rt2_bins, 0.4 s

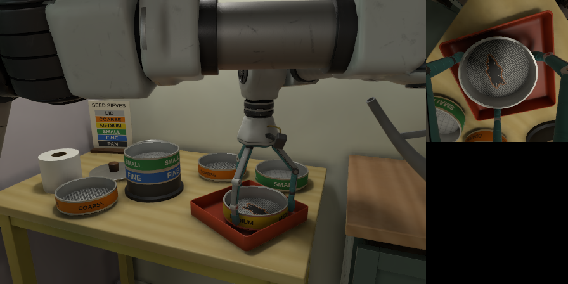R 416 -367 31, 0 0 -100, -16 99 0, 136, tips 0 -73 200, 66 39 200, -63 38 200. Base. Camera -246 -472 385, 91 28 -30, 29 -96 -1

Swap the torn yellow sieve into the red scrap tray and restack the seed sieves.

0 139 142 173 128 128 124 44 128 122 128 133 131 128 123 130 128 128 128 128
